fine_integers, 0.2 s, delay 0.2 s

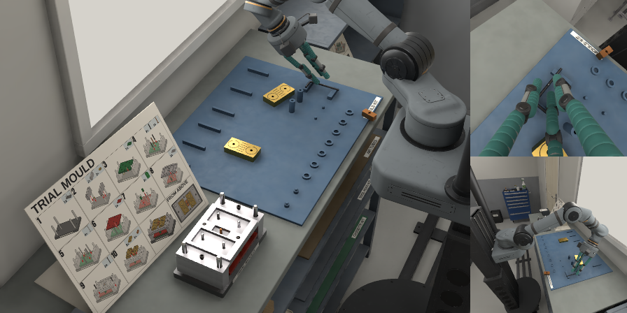R 446 -273 56, -58 -23 -78, -82 19 54, 25. Base. Camera -127 1411 1331, 34 -66 -67, -89 -45 -1
44556,-27342,5625,16539,-18704,-2953,2450,0,0,0

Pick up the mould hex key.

44633,-27325,3266,16546,-18696,-2940,2450,-1,0,0
